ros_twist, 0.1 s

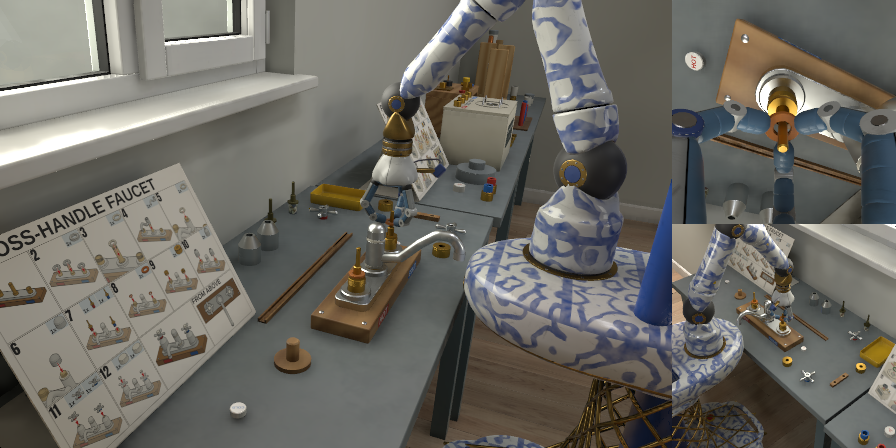R 406 -54 112, -2 1 -100, 10 100 0, 23, tips 0 -21 132, 16 9 133, -16 9 132. Base. Camera 127 1008 556, 33 -86 -38, -93 -37 5

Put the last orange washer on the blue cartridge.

twist: {linear: {x: 0.003, y: -0.001, z: -0.068}, angular: {x: 0.00, y: 0.00, z: 0.00}}
gripper: {position: 0.009}
thumb: {thumb_x: 0.000, thumb_y: 0.000, thumb_z: 0.000}
index: {index_x: -0.001, index_y: -0.010, index_z: -0.009}
middle: {middle_x: 0.009, middle_y: -0.012, middle_z: -0.010}
cmd_vel: {linear: {x: 0.000, y: 0.000}, angular: {z: 0.00}}
